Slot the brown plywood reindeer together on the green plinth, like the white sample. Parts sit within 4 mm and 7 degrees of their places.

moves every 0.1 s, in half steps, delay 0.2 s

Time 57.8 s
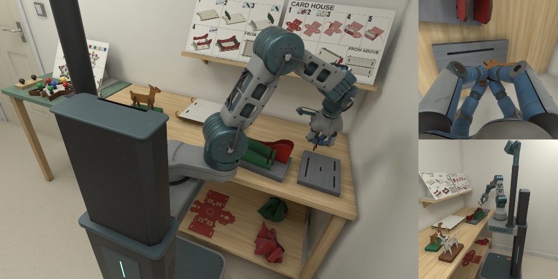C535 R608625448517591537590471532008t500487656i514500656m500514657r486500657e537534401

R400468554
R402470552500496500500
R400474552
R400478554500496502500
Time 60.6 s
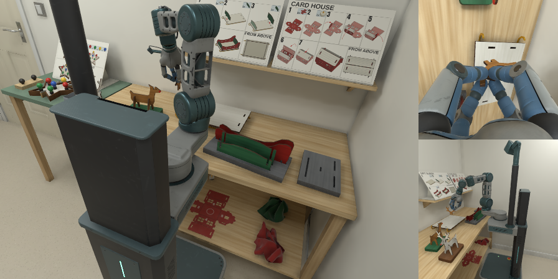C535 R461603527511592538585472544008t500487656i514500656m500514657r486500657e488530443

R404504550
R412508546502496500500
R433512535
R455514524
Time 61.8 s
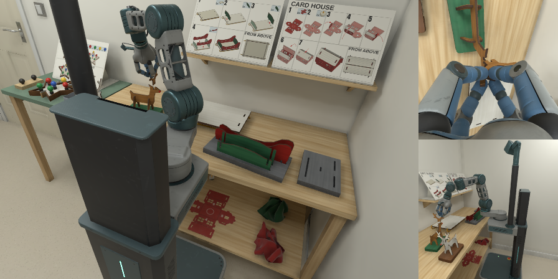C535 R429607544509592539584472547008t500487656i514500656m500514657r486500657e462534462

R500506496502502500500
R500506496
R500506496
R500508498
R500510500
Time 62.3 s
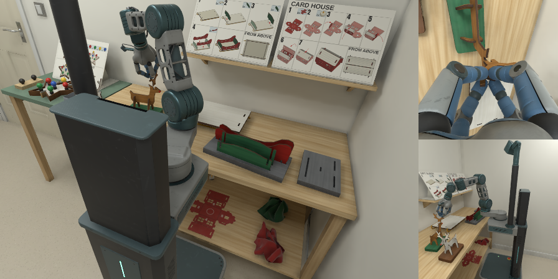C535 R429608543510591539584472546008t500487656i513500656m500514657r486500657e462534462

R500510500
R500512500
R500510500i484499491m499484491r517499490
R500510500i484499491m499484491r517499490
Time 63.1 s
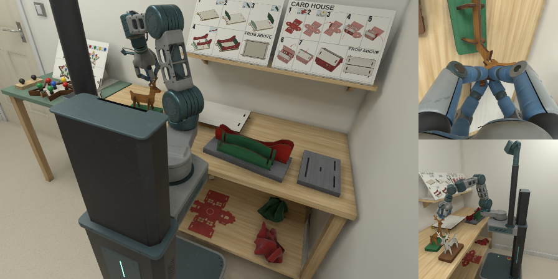C535 R429612543510591539584471546008t500487656i513500656m500514657r486500657e462534463

R500512500i484499491m499484491r517499490
R500512500i484499491m499484491r517499490
R500510500i484499491m499484491r517499490
R500508500t500505498i492499496m499492496r509499496
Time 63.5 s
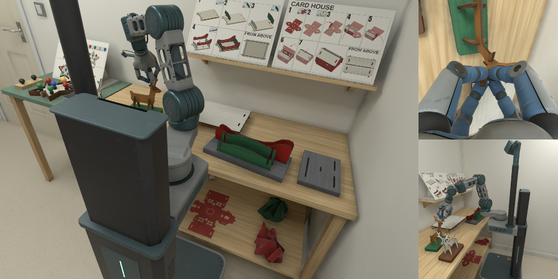C535 R429614543510591539584471546008t500487656i513500656m500514657r486500657e462534463

Rt500500499i501500500m500499500r499500500
Rt500498500i502500500m500502500r498500500
Rt500496500i504500500m500504500r496500500
Rt500489500i510500500m500511500r490500500
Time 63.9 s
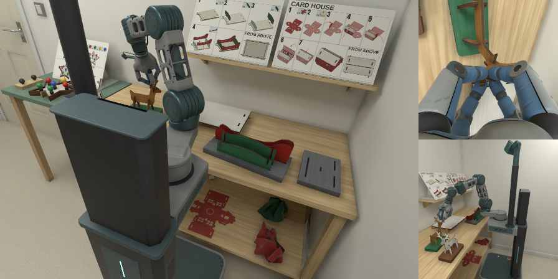C535 R429616543510591539584471546010t500486657i514500657m500515657r485500657e462534463

Rt500488500i512500500m500512500r489500500
Rt500492500i508500500m500508500r493500500
Rt500498500m500502500
hold
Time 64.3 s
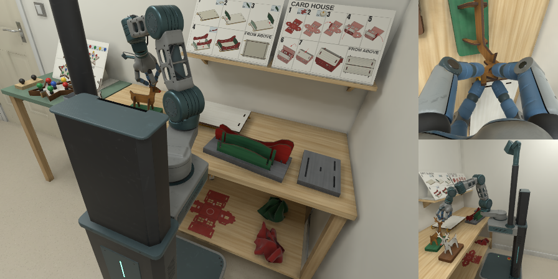C535 R429616543510591539584471546029t500476657i523500657m500524657r476500657e462534463

hold
Rt500500501i500500501
R500490494
R499472484
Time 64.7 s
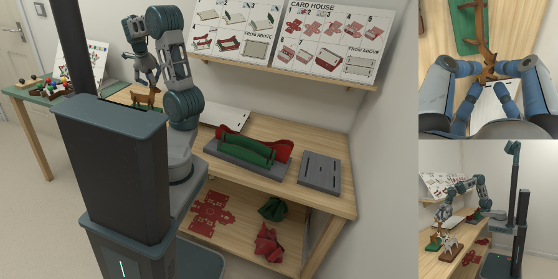C535 R429616543510591539584472546033t500474657i527500657m500526657r473500657e462534463

R504456466
R511446443
R521450425t500488500i511500500m500512501r488500501
R532462410t500483500i516500500m500517501r484500501
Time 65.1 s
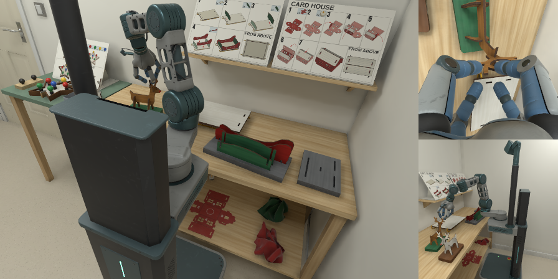C535 R430610538509591540584472546033t500474658i527500658m500526657r473500657e464533460

R540480406m500515500r486500500
R546492406
R544500414
R539506428e565504475
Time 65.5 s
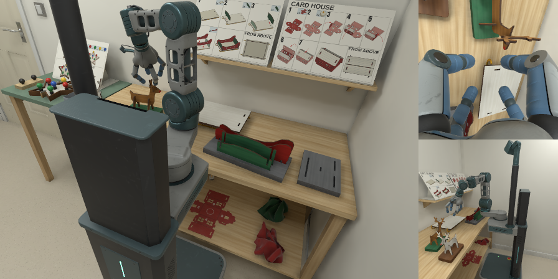C535 R436603520509591540584472546065t500458658i541500658m500541658r459500658e476530447

R526506451
R515504477
hold
hold
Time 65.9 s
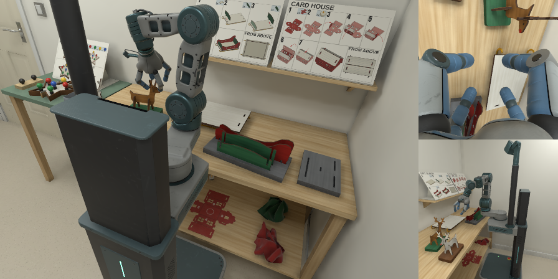C535 R443603507509591540584472546068t500457658i543500658m500543658r457500658e490530441

hold
hold
hold
hold
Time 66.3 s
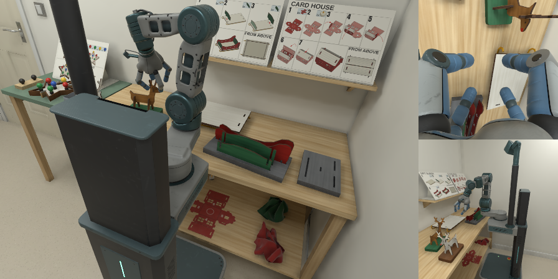C535 R443604507509591539584472546068t500457658i543500658m500543658r457500658e490530441

hold
hold
hold
hold
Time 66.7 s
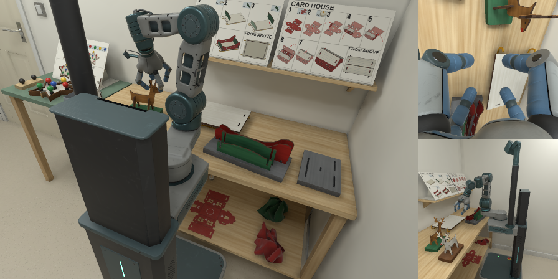C535 R443604507510591539584472546068t500457658i543500658m500543658r457500658e490530441

hold
hold
hold
hold
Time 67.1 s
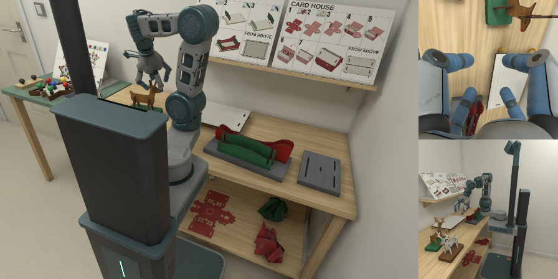C535 R443604507510591539584472546068t500457658i543500658m500543658r457500658e490530441

done
